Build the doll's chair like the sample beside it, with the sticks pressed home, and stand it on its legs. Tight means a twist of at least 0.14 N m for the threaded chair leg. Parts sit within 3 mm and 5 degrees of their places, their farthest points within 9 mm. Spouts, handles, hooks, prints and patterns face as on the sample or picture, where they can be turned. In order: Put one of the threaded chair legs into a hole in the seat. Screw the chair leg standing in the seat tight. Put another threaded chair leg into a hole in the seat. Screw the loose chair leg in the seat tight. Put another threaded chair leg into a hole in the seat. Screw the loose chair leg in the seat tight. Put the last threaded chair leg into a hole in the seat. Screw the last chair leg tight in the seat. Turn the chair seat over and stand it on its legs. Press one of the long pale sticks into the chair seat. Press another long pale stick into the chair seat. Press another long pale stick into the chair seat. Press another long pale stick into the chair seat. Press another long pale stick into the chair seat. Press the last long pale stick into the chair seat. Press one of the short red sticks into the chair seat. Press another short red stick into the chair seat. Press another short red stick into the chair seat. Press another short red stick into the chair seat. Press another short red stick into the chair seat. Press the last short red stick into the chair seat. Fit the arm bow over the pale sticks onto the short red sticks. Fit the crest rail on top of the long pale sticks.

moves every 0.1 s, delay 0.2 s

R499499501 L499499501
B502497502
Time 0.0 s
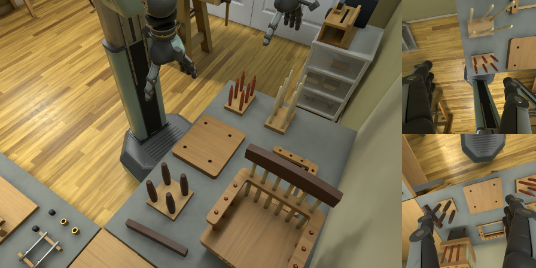C552 R485628397499600500571500571126t500425645i523574647m500574647r477574647e417534381 L573628461500600500430500429126t500576645i523426647m500426647r477426647e572534532

B506488508
B512475515
B519463522
B524455527
B527449531
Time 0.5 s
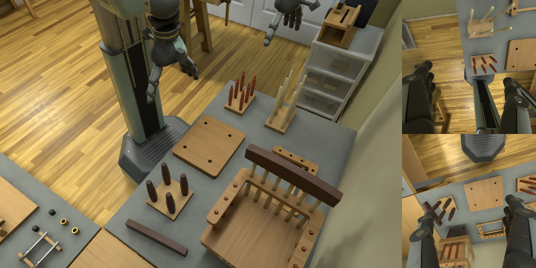C552 R487627392499600500568501573126t500425645i523574647m500574647r477574647e418534374 L573628459499600500432499426126t500576645i523426647m500426647r477426647e569534530

B528446534
B528447534
B526451531
B523456528
B518465522
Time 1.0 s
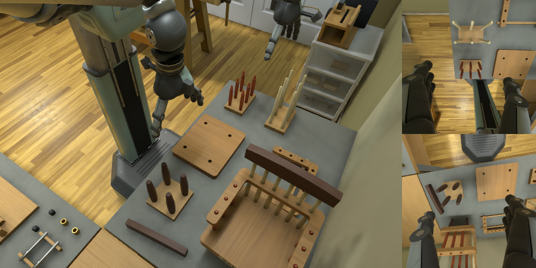C552 R492628365499600501559500581126t500425645i523574647m500574647r477574647e426534342 L569628442500600500442500419126t500576645i523426647m500426647r477426647e558534514

B513474516
B507486509
hold
hold
hold
